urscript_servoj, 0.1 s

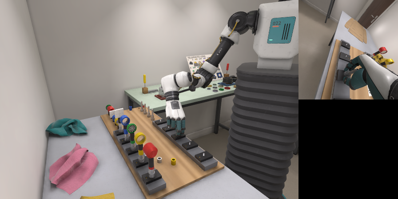R joints 10 27 97 49 -76 -37, 466 -308 64, -1 0 -100, 76 65 0, 14, tips 14 32 124, 24 61 126, 6 61 125, -10 40 61, -21 40 55. Torso joints 442. Base. Camera 1088 -24 459, -77 -54 -34, -56 83 -4
servoj([0.1663, 0.4649, 1.6919, 0.8565, -1.3262, -0.6419])
rq_move(218)
set_thumb([0.014, 0.032, 0.124])
set_index([0.024, 0.061, 0.126])
set_middle([0.006, 0.061, 0.125])
set_ring([-0.010, 0.040, 0.061])
set_little([-0.021, 0.040, 0.055])
set_torso([0.442])
set_base([0.000, 0.000, 0.0000])

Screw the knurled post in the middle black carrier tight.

servoj([0.0781, 0.3410, 1.7970, 0.4310, -1.2238, -0.1213])
rq_move(254)
set_thumb([0.016, 0.044, 0.120])
set_index([0.022, 0.054, 0.123])
set_middle([0.006, 0.055, 0.123])
set_ring([-0.010, 0.040, 0.058])
set_little([-0.021, 0.040, 0.053])
set_base([0.000, 0.000, -0.0002])
